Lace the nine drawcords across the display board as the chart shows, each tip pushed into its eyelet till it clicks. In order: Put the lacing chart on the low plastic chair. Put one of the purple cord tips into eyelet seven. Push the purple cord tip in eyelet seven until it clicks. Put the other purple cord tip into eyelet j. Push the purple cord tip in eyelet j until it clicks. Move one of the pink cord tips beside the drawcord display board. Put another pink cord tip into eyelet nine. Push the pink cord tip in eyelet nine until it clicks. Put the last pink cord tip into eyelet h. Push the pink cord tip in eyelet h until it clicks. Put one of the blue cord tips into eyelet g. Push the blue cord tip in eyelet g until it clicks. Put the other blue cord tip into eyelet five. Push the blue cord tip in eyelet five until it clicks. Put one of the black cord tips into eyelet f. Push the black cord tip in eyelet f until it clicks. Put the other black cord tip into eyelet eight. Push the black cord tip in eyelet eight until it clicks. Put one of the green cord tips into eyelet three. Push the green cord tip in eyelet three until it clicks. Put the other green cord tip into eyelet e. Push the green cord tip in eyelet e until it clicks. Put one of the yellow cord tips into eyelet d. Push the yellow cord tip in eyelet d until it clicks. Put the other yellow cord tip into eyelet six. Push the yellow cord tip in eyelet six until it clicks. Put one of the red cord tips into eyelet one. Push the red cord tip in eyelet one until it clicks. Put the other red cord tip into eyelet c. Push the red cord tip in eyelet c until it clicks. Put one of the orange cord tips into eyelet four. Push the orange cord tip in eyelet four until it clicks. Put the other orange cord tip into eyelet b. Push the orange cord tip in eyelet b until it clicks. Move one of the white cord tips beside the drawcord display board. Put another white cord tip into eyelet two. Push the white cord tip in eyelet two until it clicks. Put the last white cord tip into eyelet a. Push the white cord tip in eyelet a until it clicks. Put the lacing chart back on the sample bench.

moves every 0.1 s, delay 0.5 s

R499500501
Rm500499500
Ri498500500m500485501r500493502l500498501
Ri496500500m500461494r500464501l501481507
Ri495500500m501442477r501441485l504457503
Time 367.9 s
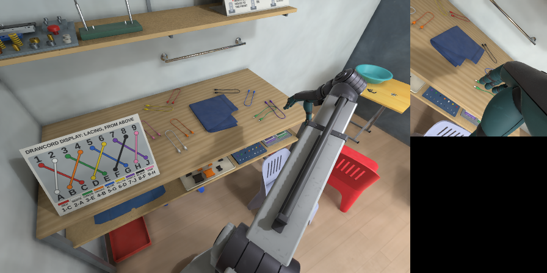C547 R597629408500600499454500589093t515490622i521603619m504605623r487605619l472601598e599586366 E472547

Rm502447465r503437465l509439482
Rm502468470r505459461l509450468
Ri499500500r503483470l507472469
Rm501497493r501497490
Rm500499497r500499497l502498494
Rr500499497l501499498 B503499500
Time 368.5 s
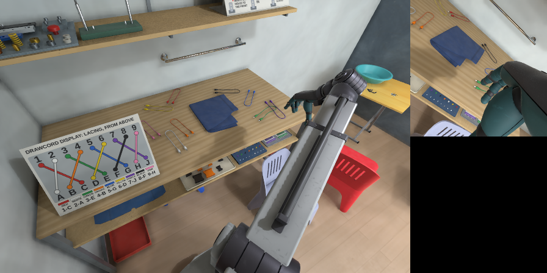C547 R597629408500600499454500589071t515490622i517603619m505549605r488549609l475561603e599586366 E472547

Rr500499496 B510495500
Rl500500499 B519491500
B528487500
B536483500
B544479501
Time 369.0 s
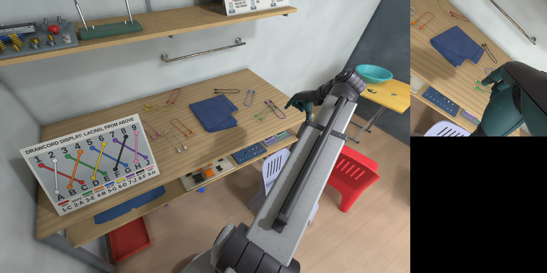C547 R597629408500600499454500589065t515490622i516603619m506537587r491532581l482533572e599586366 E472547

B550477501
B555474500
B558473500
B560472501
B560472501
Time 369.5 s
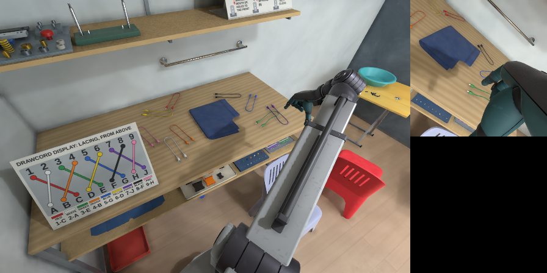C546 R593628412500600499453500588065t515490622i516603619m506536587r491532579l482532570e596584371 E472547

B559473500
B556474500
B551476501
B544479501
R499499499 B537483500
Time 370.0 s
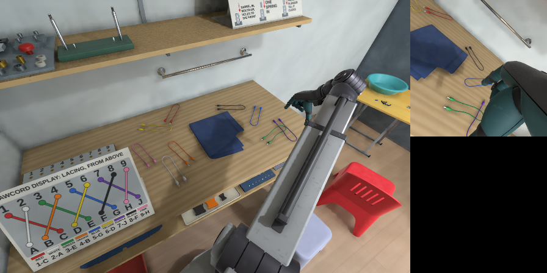C547 R595631406500600499454500589065t515490622i516603619m506536587r491532579l482532570e596588364 E472547

B529487500
B520491500
B510495500
hold
hold
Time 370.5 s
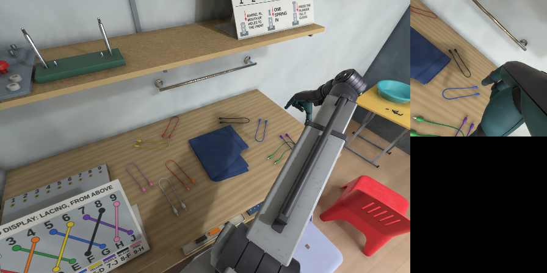C546 R594632411500600499454501589065t515490622i516603619m506536587r491532579l482532570e595588367 E472547

hold
hold
hold
E510503
E535511
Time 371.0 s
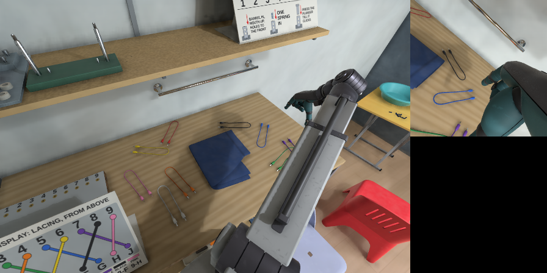C546 R591626401500600499454500589065t515490622i516603619m506536587r491532579l482532570e592583360 E472547

E564520
E582525
E580525
E557518
hold
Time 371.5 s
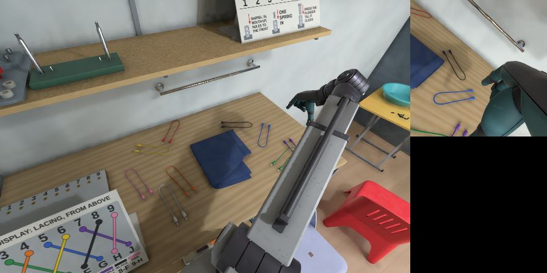C546 R593626401500600499455500589065t515490622i516603619m506536587r491532579l482532570e594583360 E475547

hold
hold
hold
hold
hold
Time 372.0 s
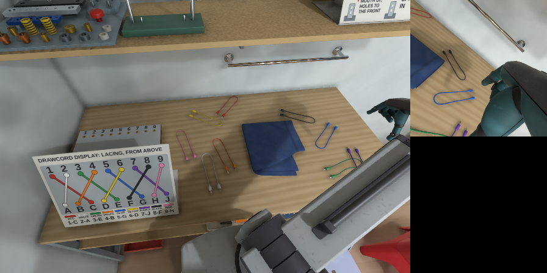C553 R653627357499600499489500599065t515490622i516603619m506536587r491532579l482532570e639584318 E496554

R493498504t500501500i500499500
R485496508499500500500t500505500i500496501
R478494512498500500500t500508500i499493502
R471492516498500500500t500510500i499491503
R462491518497500500500t500511500
R455490518497500500500t500511500i500494502
R452491516497500500500t500511500i500493501
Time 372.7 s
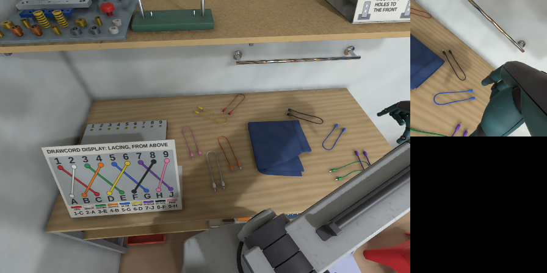C554 R656626352499600499494501600064t515491622i516603619m506536587r491532579l482532570e640583313 E496554

R450493514497500500500t500510500i500491501
R449493513497500500500t500507500i500489501
R449494511497500501500t500506500i500491501
R449495510497499501500i500491501
R450497510t500504500i500490500
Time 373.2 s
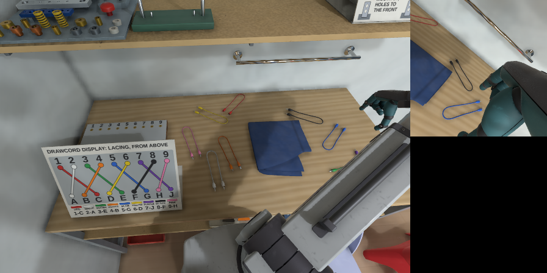C554 R637622360500600494494506600043t515506622i515592622m506536587r491532579l482532570e621578321 E496554

R453497514498500500500t500505500
R455497518497500500500t500506500
R455498520497500501500t500507500i500495500
R454498520498500501500t500507500
R452498519498500501500t500508500i500495500
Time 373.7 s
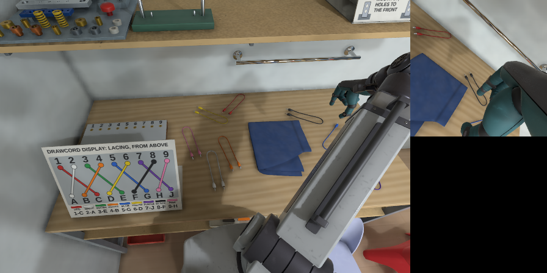C554 R609618365501599488494512599026t515516622i515578623m506536587r491532579l482532570e597575327 E496554

R450499517498500501500t500504500i500495500
R449499514498500501500t500505500
R448499512498499501500t500504498i500495499
R447500509498500501500t501514495i502486497m500499497r500499496l501499498
R447500506498500501500t500501500i500501500m501500500r500500499l501500500
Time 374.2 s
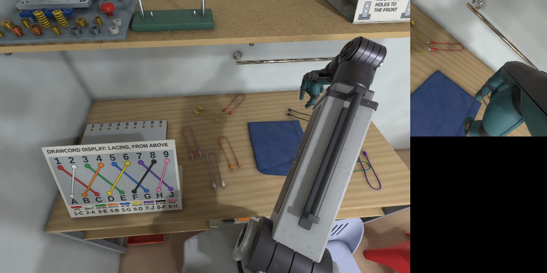C554 R583617374501599484494517598013t515525622i515569623m506536587r491532579l482532570e576574336 E496554

R447500503498500501500t501508498i501493499m500499499r500499498l501500499
R447500500498500500500t499494502i499507501m500501502r500500501l500501502
R447501497498500500500i499504501
R448501494497500501500i499506501
R448500491t500498501
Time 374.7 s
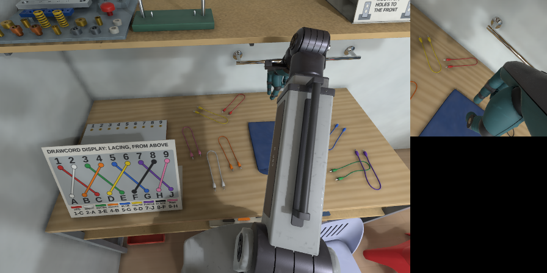C554 R554616380501598479495521598000t516535620i516558621m506536585r491531577l482532569e553573342 E496554

R449500488498499501500
R450500485497499501500
R451500483497500501500
R452500481497500501500
R453500480497500501500
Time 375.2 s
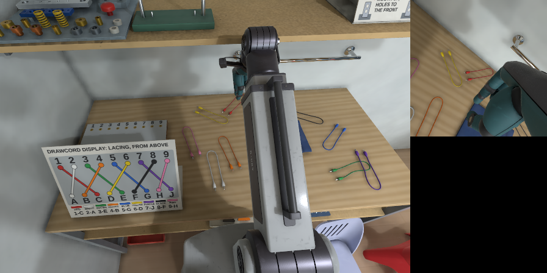C554 R525616378502597475495525597004t515531621i516563622m506537587r491531578l482532570e530572341 E496554

R454500483497500501500
R454500486497500501500
R453500490497500501500
R451500493497500501500
R450500494496500501500
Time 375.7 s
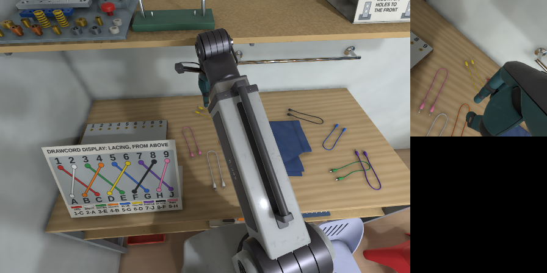C554 R497616368503596471495529596004t515531622i516564622m506537587r491531579l482532570e508572335 E496554

R450500492496500501500
R451500490497500501500
R452500488497500501500
R453500485497500501500
R454500482496500501500
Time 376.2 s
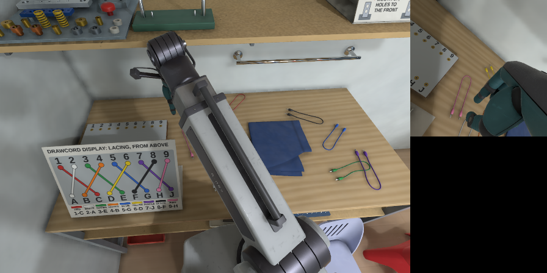C554 R470616361503594467495533594004t515531622i516564622m506537587r491531579l482532570e485570334 E496554

R458500479496500501500
R462500478497500500500
R468502481497500500500
R475505486497500501500
R485507492
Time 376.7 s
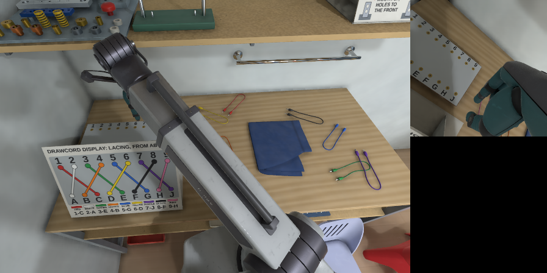C554 R443616353503592461495539592004t515531622i516564622m506537587r491531579l482532570e461569331 E496554

R494508497
R499506499
hold
hold
hold
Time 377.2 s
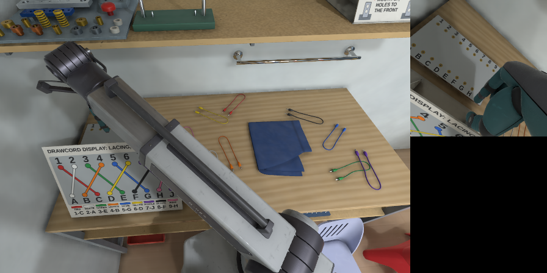C554 R424618343503590457495543590004t515531622i516564622m506537587r491531579l482532570e447570326 E496554

hold
hold
R502499503
hold
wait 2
E494500
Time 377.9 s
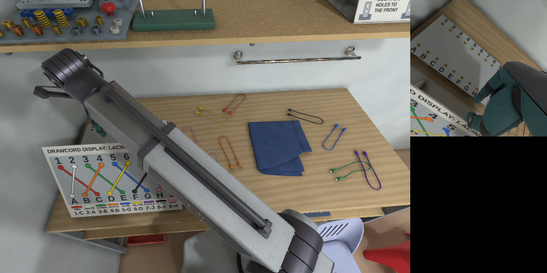C554 R423620342503590457495544590004t515531622i516564622m506537587r491531579l482532570e447571325 E496554

E473501
E442503
E409505
R501500502 E382507
E367508
E366508
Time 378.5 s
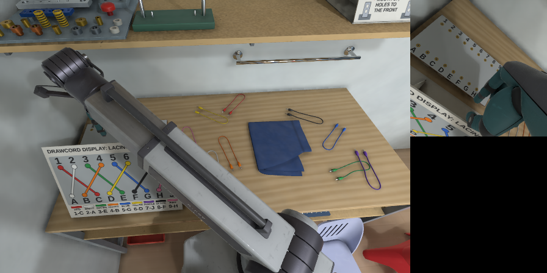C554 R423620342503590457495544590004t515531622i516564622m506537587r491531579l482532570e447571326 E496554

E379508
E404506
E439504
hold
hold
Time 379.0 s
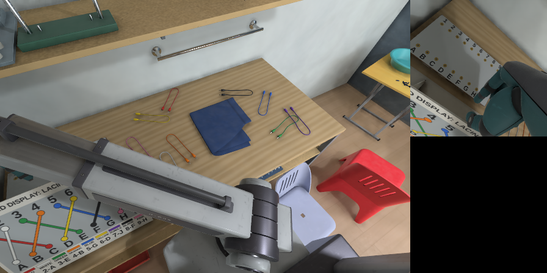C555 R381619305520590461459544580004t515531622i516564622m506537587r491531579l482532570e409570300 E464556

hold
hold
hold
hold
hold
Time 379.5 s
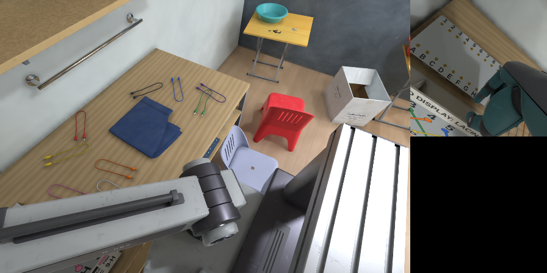C557 R362620233537590477423544547004t515531622i516564622m506537587r491531579l482532570e389571243 E440557

Rt500497501i500505501m500501502
Rt499486503i501516501m499508512r499502510l500501504
Rt500472503i502526500m498530531r497518532l498507518
Rt500467500i504532496m498551534r494550542l493531533
Rt501472497i505526495m499552523r497566531l491557528
Rt500482497m500542508l491558512
Ri502506498m500524500r501532499l496541496
Rl500514495
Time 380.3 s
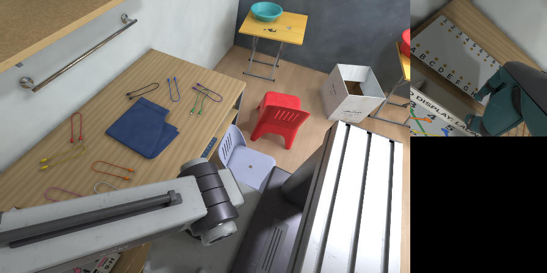C557 R362620227538590478422544545027t514519625i516578623m505545600r490534590l481534576e389572238 E440557

Rt500500499i500499500m500501499r500504498l501500500
R501502501t500504500i500496502m500494500r500497499l501493503
R504506500t500508500i500493502m500490500r500492499
R506510499t500510500i500491503m500489500r500490500l500494502
R507512498t500511500i500492502m500489500r500489500l500493502
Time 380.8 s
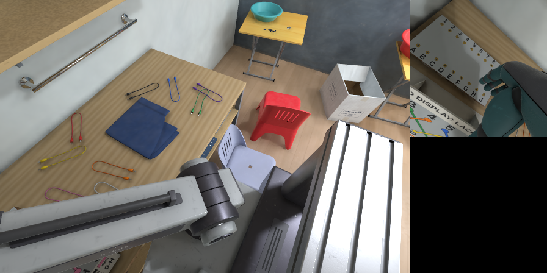C557 R362620227538590478422544545093t515490622i521603619m504604623r487603620l472597601e389572238 E440557

R507513498500499499500t500511500i500493502m500489500r500489500l500493502
R507513498t500511500i500493501m500489500r500489500
R507513498t500510500i500491501m500489500r500489500l500496501
R508512498t500508500i500490501m500488500r500489500l500496501
R508513498t500506500i500489500m500488500r500489500l500495501
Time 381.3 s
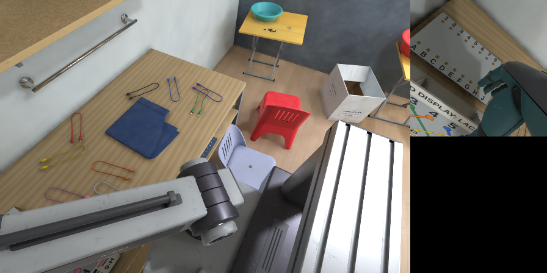C557 R365624226538590478422544545078t515500622i521594622m504592623r487593620l472588604e392575237 E440557

R507513498t500506500i500489500m500495500r500495500l500495501
R507513498499499500500t500506500m500496500r500495500l500493501
R507512498t500507500r500497500l500493501
R506510498t500507500i500496500
R504508499t500503499i500494499m500497499
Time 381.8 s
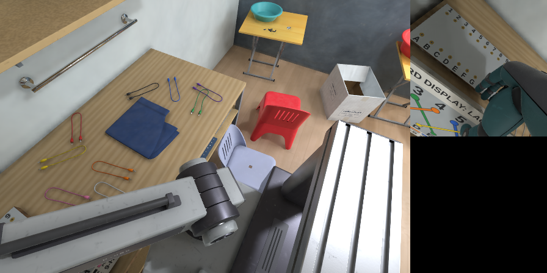C557 R369632224539590479422544544048t515514622i521581623m504575623r487576620l472581606e396581236 E440557

R502504500t500500499i500498500m500499500
R501501501t500502500i500499500
Rt501511498i500496500m500497500r500496500l500497500
Rt500500501i501500500m500499500r500498500
Rt500501500i500497500m500496500r500495500l500494500
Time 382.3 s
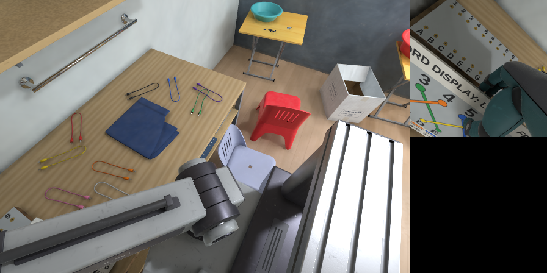C557 R373638222539590479421544543032t515523622i521571623m504570623r487571620l472572608e399587235 E440557

Rt499501501i500496500m500495500r500494500l500494500
Ri500496500r500494500l500494500
Rt500504500i500495500m500495500r500494500
Rt500505500i500495499m500495500r500494500l501496500
Rt500505500m500495500r500494500
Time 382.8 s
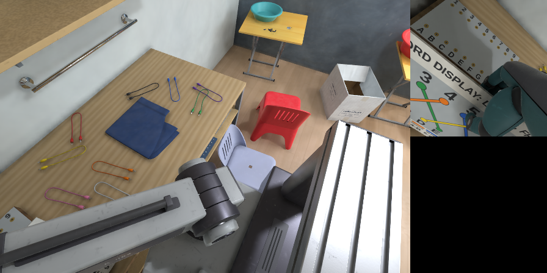C557 R373638222539590479421544543027t515526622i521569623m504568623r487568620l472569608e399587235 E440557

Rt500505500i500496499m500495500r500494500l500497500
Rt500505500i500499500m500495500r500494500l500496500
Rt500504500m500495500r500495500
Rt499500500m500495500l500496500
Rt500499500i500499500m500496500l500495499
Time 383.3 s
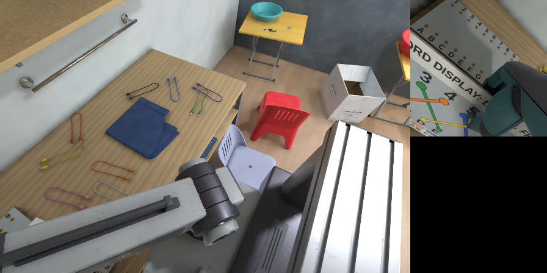C557 R373638222539590479422544543013t515532622i521561622m504560623r487558620l473561608e399587235 E440557

hold
Ri500497500
Ri500496499
Ri500495499l500501500
Ri500496499
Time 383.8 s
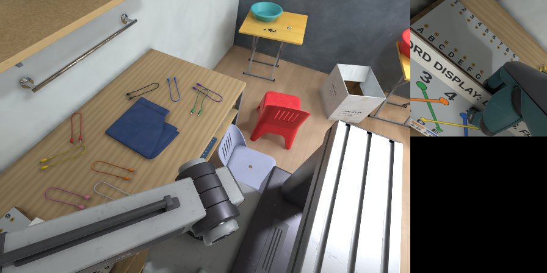C557 R373638222539590479422544543006t515535622i521560622m504552623r487552620l472556607e399587235 E440557

Ri500497499
Rt501512496i500497499m500497498
Rt503525489i499491496m500493496l500499500
Rt505535481i499485493m501489494r500496500l500496499
Rm501488494r501493497
Ri500485494r501492497
Rm498487494r502491496l501506501
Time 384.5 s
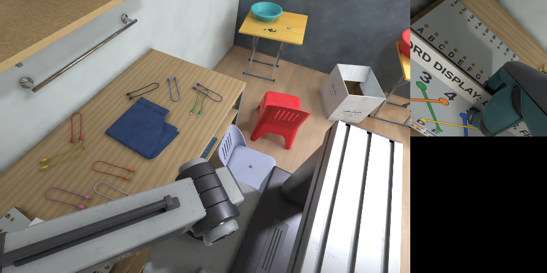C557 R373638222539590479421544543003t515534622i521553620m504551623r487552620l472554607e399587235 E440557

Rr502493497l502499500
Rm500488494l501503501
Rl500504501
Rl500499500
Rm503489494l500499500
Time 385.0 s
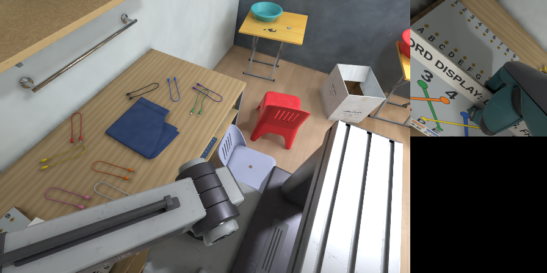C557 R373638222539590479421544543000t515539621i518551620m506551623r487551620l471552606e399587235 E440557

R500498501
R501497501501500501500l500499500
R502496500t505532482m498488493r500494497l500499500
R503496499501500502500
R503495499501501502500
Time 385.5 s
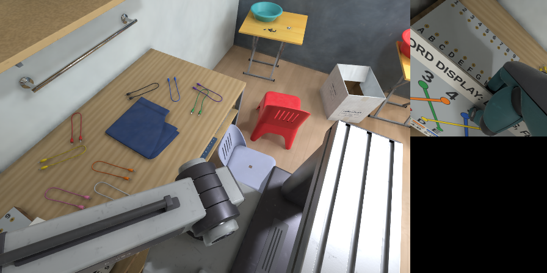C557 R373638222539590478421544543000t514538621i518550619m503550623r488550620l473554607e400587235 E440557

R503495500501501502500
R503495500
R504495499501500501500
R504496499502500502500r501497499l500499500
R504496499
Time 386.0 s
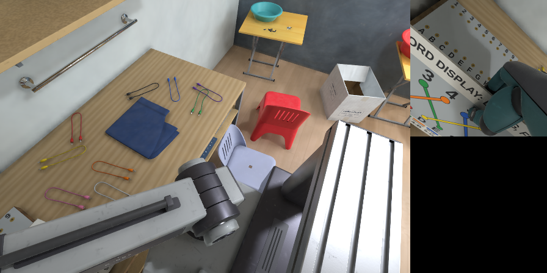C557 R374637221537591480420542543000t515538621i518550619m505550623r487550619l473553607e402586234 E440557

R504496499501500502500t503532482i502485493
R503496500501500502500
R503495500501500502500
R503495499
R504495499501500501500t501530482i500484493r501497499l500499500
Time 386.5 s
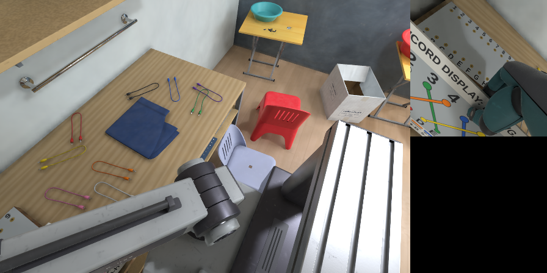C557 R376635220534592482419538544000t516538621i518551620m505549623r487548619l473553607e406584232 E440557

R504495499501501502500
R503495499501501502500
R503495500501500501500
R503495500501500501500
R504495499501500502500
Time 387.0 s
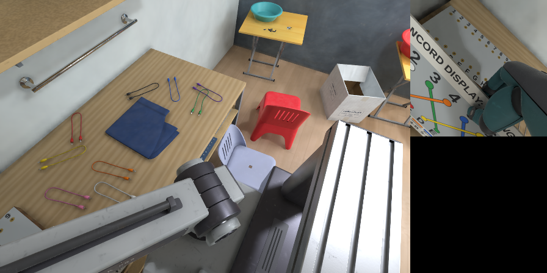C557 R379632219530594484418534545000t517539621i520552620m505550623r488548619l473552607e409583230 E440557

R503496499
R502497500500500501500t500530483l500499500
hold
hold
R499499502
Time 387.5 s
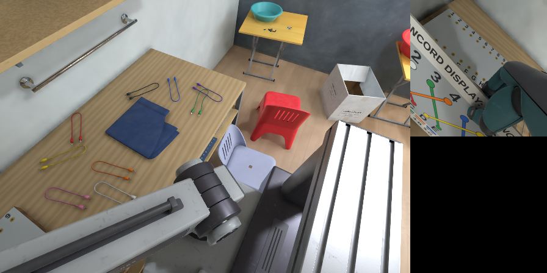C557 R381631218527595485417531546000t517539621i520552620m505550623r488548619l473551606e413582229 E440557

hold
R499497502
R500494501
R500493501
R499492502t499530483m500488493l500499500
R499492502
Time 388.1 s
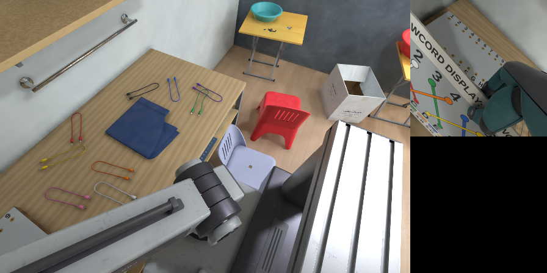C557 R381630218526596486416529546000t517539621i520552620m505550623r488547619l473550606e414582228 E440557

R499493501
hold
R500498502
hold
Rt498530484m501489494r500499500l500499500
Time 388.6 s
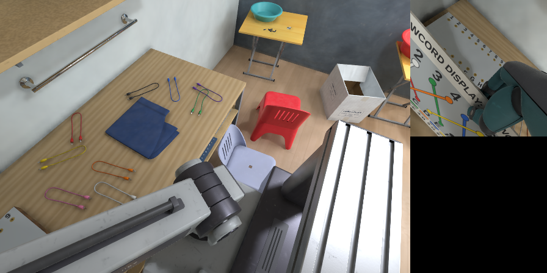C557 R381627218526596486416529546000t517539621i520552620m505550623r488547619l473550606e414579228 E440557

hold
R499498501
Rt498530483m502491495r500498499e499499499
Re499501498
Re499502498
